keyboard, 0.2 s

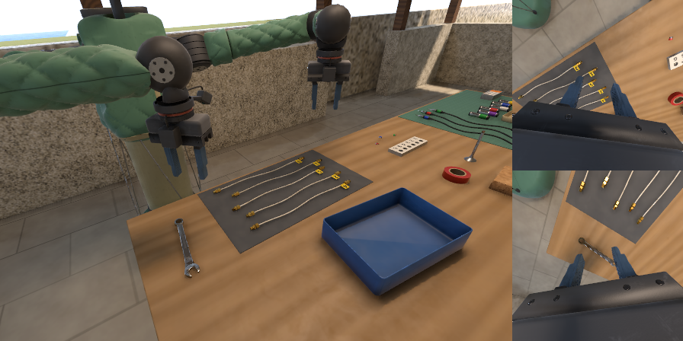R -155 276 440, 0 100 0, 97 0 -26, 51. L 193 247 733, 0 100 0, 98 0 -18, 51. Camera 1232, -3 54 84, 100 5 0

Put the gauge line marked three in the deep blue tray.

R> d3 f12 w28 e8 x13 L> a14 f17 s2 e8 x13
